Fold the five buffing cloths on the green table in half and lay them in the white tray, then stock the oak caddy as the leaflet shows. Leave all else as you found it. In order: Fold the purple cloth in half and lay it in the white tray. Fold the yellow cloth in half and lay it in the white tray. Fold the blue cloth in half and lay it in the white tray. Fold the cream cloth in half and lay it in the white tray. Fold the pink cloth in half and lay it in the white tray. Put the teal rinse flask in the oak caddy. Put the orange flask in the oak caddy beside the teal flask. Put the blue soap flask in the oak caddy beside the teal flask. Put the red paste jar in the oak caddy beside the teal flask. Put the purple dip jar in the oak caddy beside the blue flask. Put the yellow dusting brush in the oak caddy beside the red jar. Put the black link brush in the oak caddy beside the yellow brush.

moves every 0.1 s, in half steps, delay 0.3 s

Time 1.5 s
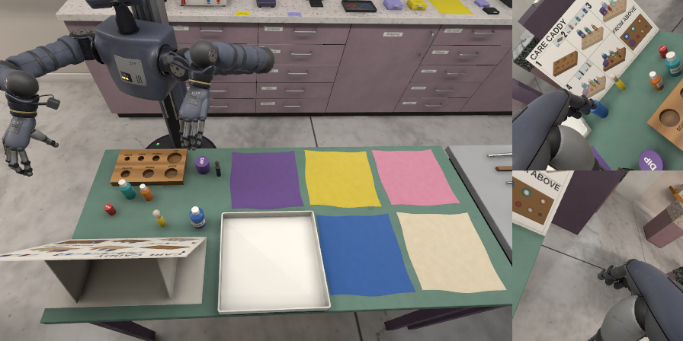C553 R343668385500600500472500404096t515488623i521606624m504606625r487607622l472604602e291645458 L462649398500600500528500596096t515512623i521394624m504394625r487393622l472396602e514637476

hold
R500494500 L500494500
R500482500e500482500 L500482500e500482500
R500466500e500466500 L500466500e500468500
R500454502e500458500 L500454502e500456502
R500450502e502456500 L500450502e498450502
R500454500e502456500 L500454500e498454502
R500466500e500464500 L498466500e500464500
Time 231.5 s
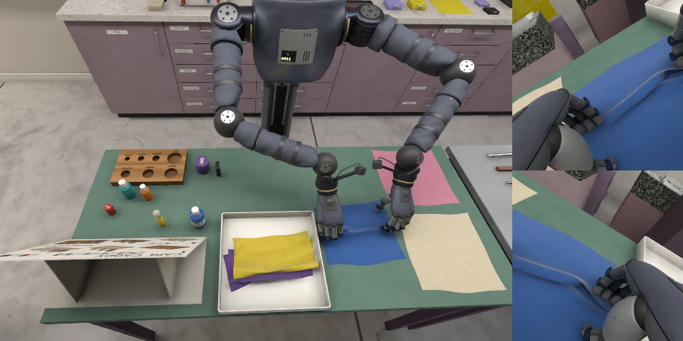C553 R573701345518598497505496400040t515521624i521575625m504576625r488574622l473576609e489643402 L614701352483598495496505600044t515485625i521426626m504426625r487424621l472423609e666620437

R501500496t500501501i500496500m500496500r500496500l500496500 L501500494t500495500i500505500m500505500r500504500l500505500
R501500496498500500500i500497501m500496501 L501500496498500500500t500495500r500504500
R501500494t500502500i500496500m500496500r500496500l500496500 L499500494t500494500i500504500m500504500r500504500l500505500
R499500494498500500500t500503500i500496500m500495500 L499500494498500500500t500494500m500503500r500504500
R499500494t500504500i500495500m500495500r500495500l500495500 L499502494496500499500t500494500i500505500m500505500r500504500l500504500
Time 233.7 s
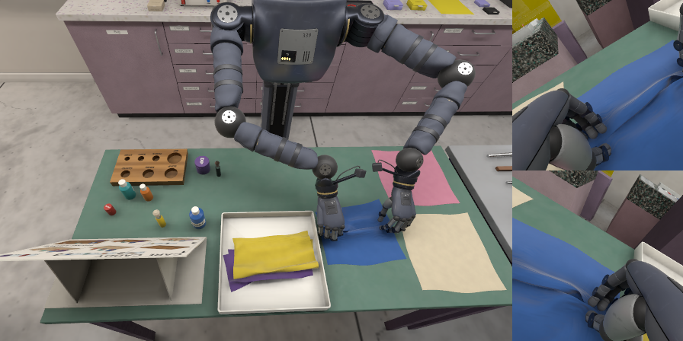C553 R573701341518598492505491400005t515537623i521556625m504559625r487555622l473556609e490644403 L614701349483598491496509600014t515468624i521439626m504438625r487438621l472436609e665622436

R499502496t502517493i499489496m501493498 L499500494t500496500i500506499m500505500l500506500
R499502496t502521491i499487495m501493497 L499500496t500496500i500507499m500505500r500505500l500506500
R499502496t502524488i498484493m501492496r500498500l500499500 L499500496t500496500i500506499m500505500r500505500l500506500
Rt503528486i499481492m500491496 Lt500495500m500506500r500505500
Rt503530484i499479491m500491496 Lt500494500m500506500r500505500
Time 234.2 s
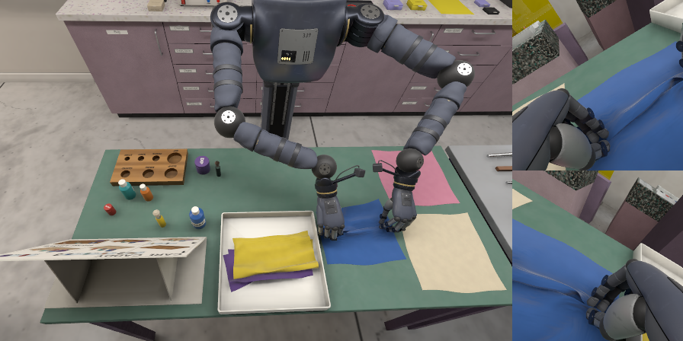C553 R573701341519598490505489401000t516541623i521556625m504557625r487552622l473554609e489644403 L614701347483598489496510599000t515462624i521448626m504446625r487444621l472445609e665622436

Rt503532482i497478490m500490496l500499500 Lt500493499r500504500
Rt504530483i493482491m501489495r500498500l499498500 Lt500492499i500501500m500502499r500503500
Ri498478490 Lt502482493i499509496m501505497
Lt504469484i498517492m501509494
Rl500499500 Lt506458477i497524488m501513493
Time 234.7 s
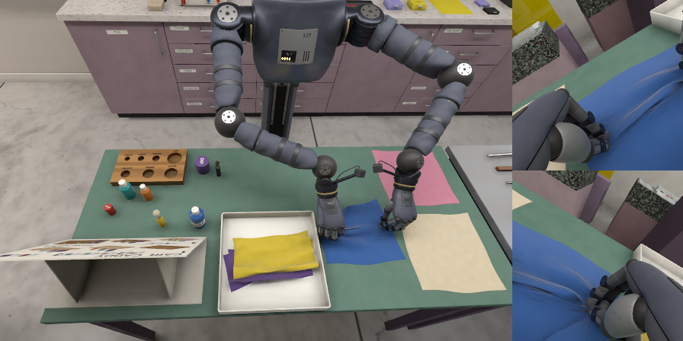C553 R573701341519598491505489401000t513545622i521555625m503556625r487551622l473553609e490644403 L614701347483598489496511599000t514460626i521451625m504452626r487452622l472451609e664622436

Rt506530483r500499500
Rm501488495 Lt507463479
hold
Lm500512493
Li496525487
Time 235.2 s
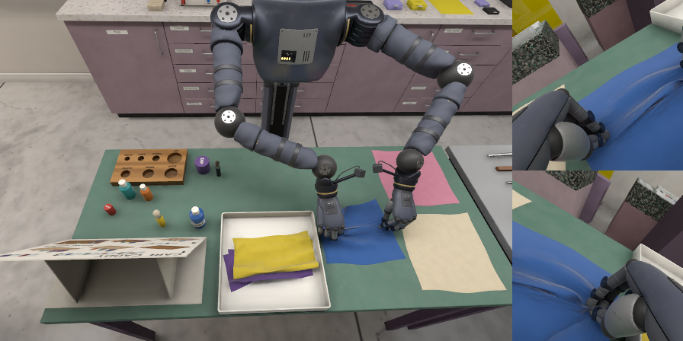C553 R573700341519598490505489401000t513545622i522554626m504556625r487550622l472551609e489644403 L614701347483598489496510599000t514452624i522449626m505452626r487453622l472451609e664622436

Rm500488494
hold
Li496524488
Ri497478489r500499500
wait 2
R498502498 L500500500
R498498498 L500496500
R498492498 L500490498
R498484500i497478490 L498482498
R500478500t506522489i498482493m502490496 L498478500
